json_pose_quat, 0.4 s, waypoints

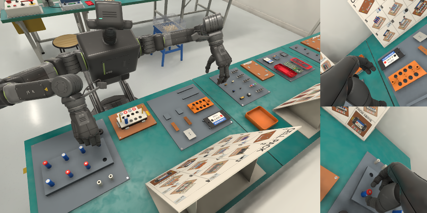R 565 -231 60, 0 0 -100, 100 0 0, 11, tips 15 29 124, 15 66 126, 7 43 74, -10 40 66, -22 39 60. L 553 338 148, 0 0 -100, -100 0 0, 73, tips 15 -3 124, 24 -91 125, 6 -91 125, -10 -41 66, -21 -39 60. Base. Camera 960 -217 639, -55 37 -75, 50 86 5
{"right": {"position": [0.565, -0.231, 0.060], "rotation": [0.002, 0.706, 0.708, 0.001], "gripper": 0.011, "thumb": [0.015, 0.029, 0.124], "index": [0.015, 0.066, 0.126], "middle": [0.007, 0.043, 0.074], "ring": [-0.010, 0.040, 0.066], "little": [-0.022, 0.039, 0.060]}, "left": {"position": [0.553, 0.338, 0.148], "rotation": [0.001, -0.707, 0.707, -0.001], "gripper": 0.073, "thumb": [0.015, -0.003, 0.124], "index": [0.024, -0.091, 0.125], "middle": [0.006, -0.091, 0.125], "ring": [-0.010, -0.041, 0.066], "little": [-0.021, -0.039, 0.060]}, "base": [0.000, 0.000, 0.000]}

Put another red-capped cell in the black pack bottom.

{"right": {"position": [0.565, -0.232, 0.050], "rotation": [0.003, 0.707, 0.708, 0.002], "thumb": [0.015, 0.028, 0.124], "index": [0.015, 0.065, 0.126], "middle": [0.006, 0.043, 0.074], "little": [-0.021, 0.039, 0.059]}, "left": {"gripper": 0.074, "thumb": [0.015, -0.002, 0.124], "ring": [-0.010, -0.041, 0.065]}}
